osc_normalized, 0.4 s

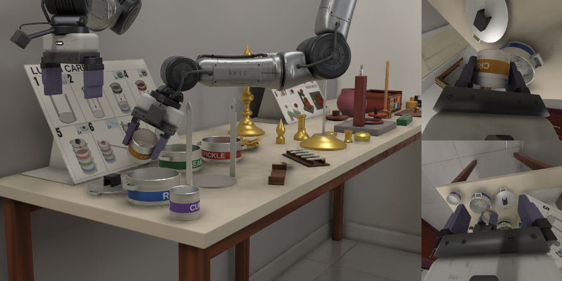R 611 -109 233, 0 0 -100, 3 -100 0, 94. L 459 -73 104, 36 -31 -88, -41 80 -45, 55. Base. Camera 1327 684 331, -82 -55 -18, -56 83 0

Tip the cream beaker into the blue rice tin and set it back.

[0.000, 0.000, 0.000, 0.000, 0.000, 0.000, -1.00, 0.003, 0.010, -0.007, -0.355, 0.156, 0.001, -0.08, 0.000, 0.000, 0.000]
